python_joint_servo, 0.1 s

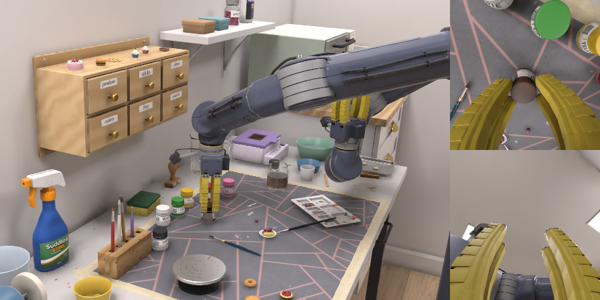R joints 56 0 -111 87 -71 -141 109, 375 110 370, 0 0 100, 44 90 0, 51. L joints 77 42 -106 72 -113 75 -137, 656 383 43, 0 0 -100, 54 -84 0, 29. Camera 21 1597 664, 42 -85 -32, -89 -45 5
right.servo_j([0.975, 0.002, -1.937, 1.512, -1.237, -2.453, 1.904])
right.gripper.move(0.051)
left.servo_j([1.338, 0.740, -1.844, 1.253, -1.976, 1.311, -2.395])
left.gripper.move(0.029)

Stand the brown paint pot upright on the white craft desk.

right.gripper.move(0.050)
left.servo_j([1.337, 0.740, -1.843, 1.252, -1.977, 1.309, -2.393])
left.gripper.move(0.037)
